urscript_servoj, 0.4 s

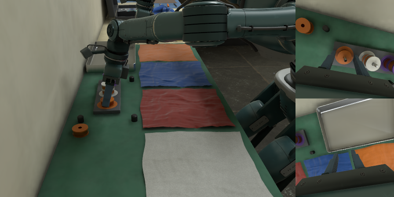R joints 90 62 -84 111 -99 86 -131, 477 -280 113, 25 0 -97, 1 -100 0, 40. L joints 96 23 -107 82 -96 69 -119, 572 101 38, 26 0 -97, 1 -100 0, 56. Torso joints 268. Base. Camera 476 939 449, -3 -89 -45, -100 4 -1
servoj([1.5674, 1.0809, -1.4655, 1.9365, -1.7271, 1.4941, -2.2920]) # right
rq_move(162) # right
servoj([1.6725, 0.4060, -1.8672, 1.4242, -1.6705, 1.1973, -2.0753]) # left
rq_move(125) # left
set_torso([0.268])
set_base([0.000, 0.000, 0.0000])

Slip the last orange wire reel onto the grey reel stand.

servoj([1.7402, 0.4218, -1.8248, 1.4277, -1.6131, 1.2723, -2.1113]) # left
